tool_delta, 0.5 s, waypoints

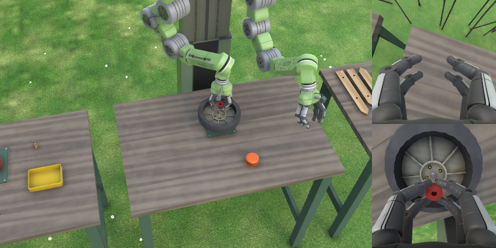R 153 1474 1320, 0 100 0, -98 0 19, 6, tips 19 -10 145, 18 12 146, -18 11 146, -18 -11 146. L 527 1405 1159, 18 88 -43, -88 -5 -48, 45, tips 18 30 146, 18 -30 146, -18 -30 146, -18 30 147. Base. Camera 1593, 0 77 63, 100 0 0

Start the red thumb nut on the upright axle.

R498500509500499500494t499507497i501488495m501488495r501512495 L500500501500500500501t500500500i500501500m500500500r500500500 B500500500
